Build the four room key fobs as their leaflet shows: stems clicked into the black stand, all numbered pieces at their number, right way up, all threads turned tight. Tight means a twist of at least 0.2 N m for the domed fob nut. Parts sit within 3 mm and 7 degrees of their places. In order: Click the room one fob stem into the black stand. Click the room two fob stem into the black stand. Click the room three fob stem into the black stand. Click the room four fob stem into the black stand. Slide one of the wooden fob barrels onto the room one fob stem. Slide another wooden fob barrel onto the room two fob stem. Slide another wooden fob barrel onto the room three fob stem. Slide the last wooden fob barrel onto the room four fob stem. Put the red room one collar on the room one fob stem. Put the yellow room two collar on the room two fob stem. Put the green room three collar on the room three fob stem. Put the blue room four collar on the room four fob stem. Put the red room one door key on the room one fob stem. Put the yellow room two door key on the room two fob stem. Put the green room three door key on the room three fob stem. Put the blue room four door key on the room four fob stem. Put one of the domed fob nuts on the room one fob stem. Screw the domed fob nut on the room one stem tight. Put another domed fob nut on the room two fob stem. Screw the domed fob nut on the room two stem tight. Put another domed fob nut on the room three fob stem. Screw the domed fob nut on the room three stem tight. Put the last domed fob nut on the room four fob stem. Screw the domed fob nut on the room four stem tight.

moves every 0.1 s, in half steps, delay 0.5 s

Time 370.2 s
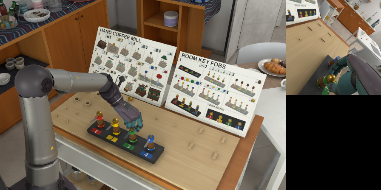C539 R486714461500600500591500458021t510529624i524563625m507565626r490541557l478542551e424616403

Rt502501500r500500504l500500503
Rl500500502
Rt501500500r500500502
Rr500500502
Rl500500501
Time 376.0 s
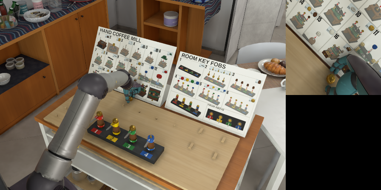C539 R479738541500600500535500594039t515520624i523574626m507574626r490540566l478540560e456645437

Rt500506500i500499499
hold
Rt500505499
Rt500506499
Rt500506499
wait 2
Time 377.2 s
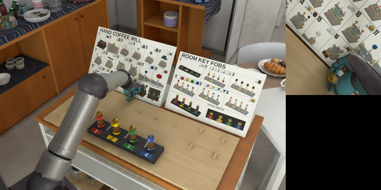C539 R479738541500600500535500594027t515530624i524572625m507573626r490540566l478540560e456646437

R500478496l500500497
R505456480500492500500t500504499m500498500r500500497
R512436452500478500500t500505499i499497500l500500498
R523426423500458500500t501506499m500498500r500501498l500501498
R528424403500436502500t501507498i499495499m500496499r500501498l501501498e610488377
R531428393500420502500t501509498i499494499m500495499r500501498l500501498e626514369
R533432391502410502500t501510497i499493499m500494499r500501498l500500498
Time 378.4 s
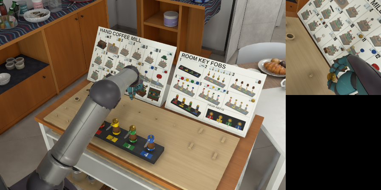C539 R484723524500600499496501600019t515534623i523569625m506569625r490541560l479541554e477642412

R528470401500402502500
R528472401498402502500
R531476397498404502500
R531478393498404502500e514528509
R531482389498404502500e510520502
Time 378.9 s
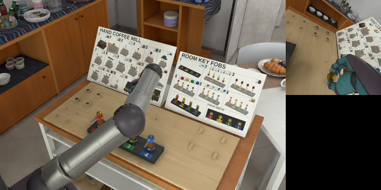C539 R490712502501600500431500573018t515535623i523568625m506568625r490543557l478542552e491653399

R531484393498410500500e508512494
R529490399498422500500e494486490
R524494407496432500500e462438496
R526498403496440500500e436404499
R529500395498444500500e432404489
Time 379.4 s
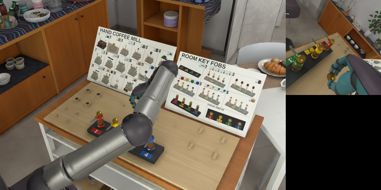C539 R496707481500600501400500510018t515535623i523568625m506568625r490543557l478542552e494659399

R526510403498456500500e453434480
R519522433e479470481
R510524464
R503516486500496500500
hold
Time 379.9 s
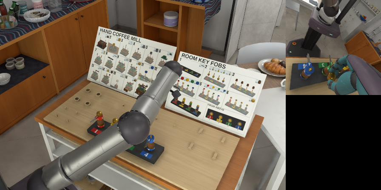C539 R503706460500600500410500456018t515535623i523568625m506568625r490543557l478542552e486646396

R498500498500500500500
hold
hold
R500498498
hold
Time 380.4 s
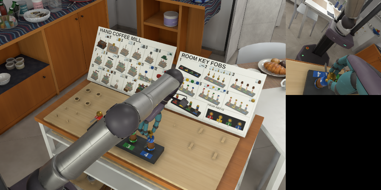C539 R506710449500600500418500443018t515535623i523568625m506568625r490543557l478542552e484642393

R500502498
R502508502
R504512502500500502500
R504514504
R502514502
R500512500
R500510498
hold
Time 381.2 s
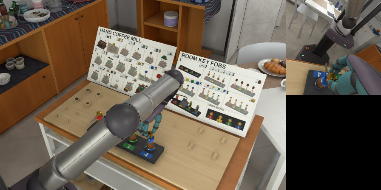C539 R506710449500600500418500443018t515535623i523568625m506568625r490543557l478542552e485643393

hold
hold
R498500496500530500500
R496500496500564500500
R494500496500602498500
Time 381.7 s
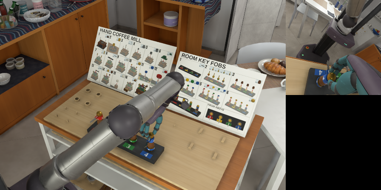C539 R507713450499600500418499443018t515535623i523568625m506568625r490543557l478542552e486645394

R492500496500624498500
R492500496500638500500
R492500498500642500500
R490500498500644500500
R490500500502646500500
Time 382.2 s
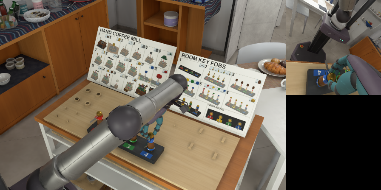C539 R507713449499600500405499470018t514534623i523567625m506567624r490543557l478542552e485643390

R492500500502646500500
R494500502502646500500t504518495m500495499r500501499l500500499
R494500502502644500500
R496500502502642500500
R496500502502626498500t505519494i499496499m500496499
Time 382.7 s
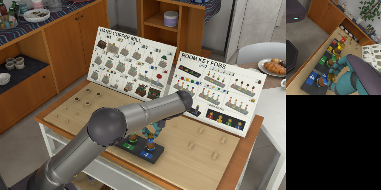C539 R506713448500600499425501567018t514533624i523565625m506566624r490543557l478542552e471630375

R498500502502606498500
R498500502500592498500
R500500502500582500500t504520493
R500500502500572498500
R500500502502564498500
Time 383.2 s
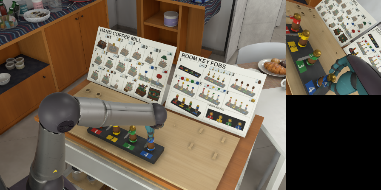C539 R505713448499600499520501598018t514532624i523565625m506566625r490544556l478542551e443616376

R500500502502560498500
R500500502500560500500e477498523
R502500502500562500500t503518493i499493498m500495498
R502500502500566498500
R504500500500570498500e495502530
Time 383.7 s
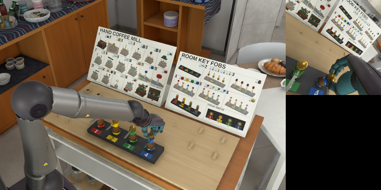C539 R505713448499600499572501570018t515533624i523566625m506566625r490544556l478542551e430613381

R504500500500572498500
R504500500498586498500
R504500498498610498500
R506500498498630498500
R506500498498642498500
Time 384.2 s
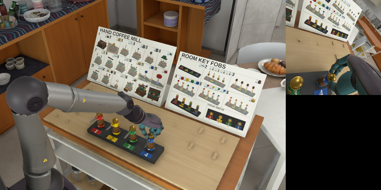C539 R505713449499600500595501531018t515533624i523566625m506566624r490544556l478542551e427613386

R504500496498644498500
R504500494498646500500
R502500494498644500500
R502500492498644500500
R500500492498644502500
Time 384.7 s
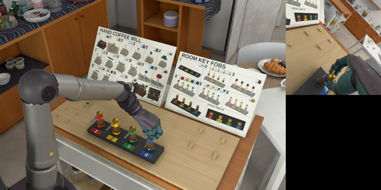C539 R505713449499600501588501452018t515533624i523566625m506566624r490544556l478542551e432616400

R498500492498644502500e572556553
R498498492498628502500t503519494i499495499
R498498492498602502500
R496498492500580502500
R496500492500568502500
